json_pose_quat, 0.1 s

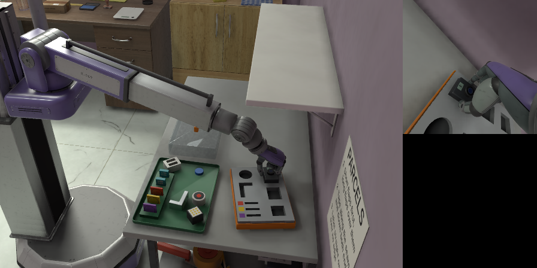R 875 -162 53, 0 0 -100, 98 17 0, 23, tips 15 15 122, 15 73 123, 7 32 70, -8 29 64, -17 31 56. Base. Camera 768 -1238 997, -10 80 -59, 99 13 0
{"arm": {"position": [0.875, -0.162, 0.053], "rotation": [0.000, -0.643, -0.766, -0.002], "gripper": 0.023, "thumb": [0.015, 0.015, 0.122], "index": [0.015, 0.073, 0.123], "middle": [0.007, 0.032, 0.070], "ring": [-0.008, 0.029, 0.064], "little": [-0.017, 0.031, 0.056]}, "base": [0.000, 0.000, 0.000]}

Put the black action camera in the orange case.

{"arm": {"position": [0.874, -0.163, 0.050], "gripper": 0.008, "thumb": [0.016, 0.035, 0.118], "index": [0.018, 0.052, 0.119], "middle": [0.007, 0.033, 0.070], "ring": [-0.008, 0.029, 0.063], "little": [-0.016, 0.031, 0.057]}}
